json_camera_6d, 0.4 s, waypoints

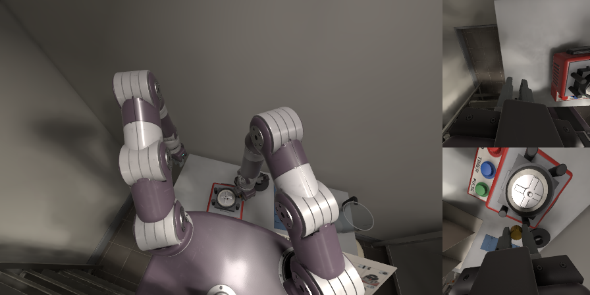R 99 221 781, 1 58 81, -45 -72 52, 24. L -209 75 832, 0 59 81, 87 40 -29, 17. Base. Camera 969, 0 -59 -81
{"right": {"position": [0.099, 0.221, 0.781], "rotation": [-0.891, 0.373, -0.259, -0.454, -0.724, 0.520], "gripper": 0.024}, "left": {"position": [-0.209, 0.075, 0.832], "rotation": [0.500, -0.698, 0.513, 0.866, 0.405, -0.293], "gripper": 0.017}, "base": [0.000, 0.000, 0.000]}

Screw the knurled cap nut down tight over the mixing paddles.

{"right": {"position": [0.060, 0.213, 0.773], "rotation": [-0.798, 0.485, -0.357, -0.602, -0.646, 0.469], "gripper": 0.014}, "left": {"position": [-0.209, 0.075, 0.832], "rotation": [0.500, -0.699, 0.512, 0.866, 0.404, -0.294], "gripper": 0.017}, "base": [0.000, 0.000, 0.000]}
